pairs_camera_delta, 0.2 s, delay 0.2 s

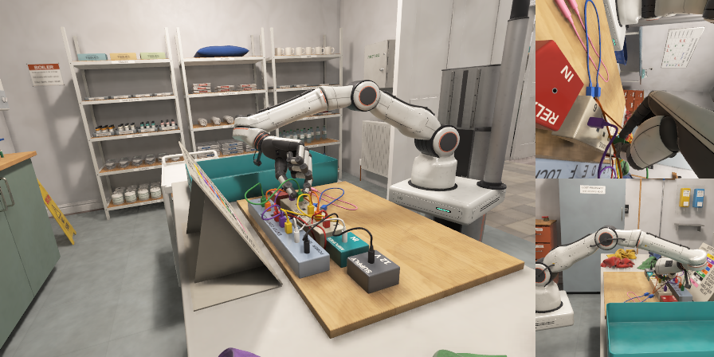R 89 37 827, 10 81 -58, 99 -15 -5, 1, tips 22 51 177, 23 82 178, 9 64 89, -14 61 79, -31 59 72. Base. Camera 388, -6 -96 -29

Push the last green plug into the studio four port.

position x=+0 y=+2 z=+1 rotation rx=+0.2 ry=+0.1 rz=+0.1 grip=-1 thumb thumb_x=+0 thumb_y=+9 thumb_z=-3 index index_x=+1 index_y=-9 index_z=-3 middle middle_x=+0 middle_y=+0 middle_z=-1 ring ring_x=+0 ring_y=+0 ring_z=+0 little little_x=+1 little_y=+0 little_z=+0 | base forward=+0 left=+0 turn_left=+0.0
